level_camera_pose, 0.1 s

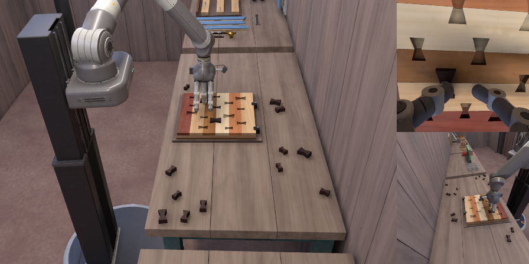R -14 1009 1605, -1 100 -7, -6 -7 -100, 24, tips 0 -25 176, 30 125 157, 0 23 178, -30 125 157. Base. Camera 1077, -3 60 80, 100 4 0
R496752651499600493494493400024t500500500i500500500m500500500r500500500 B500500500

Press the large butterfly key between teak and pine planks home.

R497753651499600492494492400025i500501500
